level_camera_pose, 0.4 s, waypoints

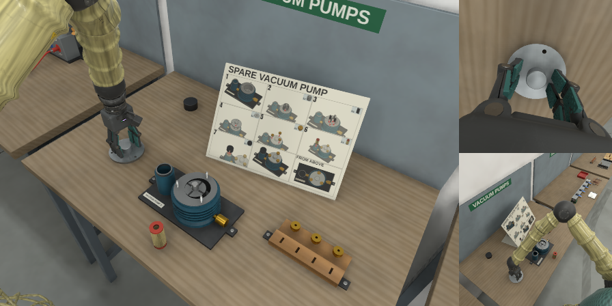R -323 745 790, 0 100 -1, -67 -1 -74, 56. Base. Camera 1653, 1 70 71, 100 -2 0
R419686448500600499433499426056 B500500500

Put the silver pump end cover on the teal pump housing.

R419686447500600499433499426018
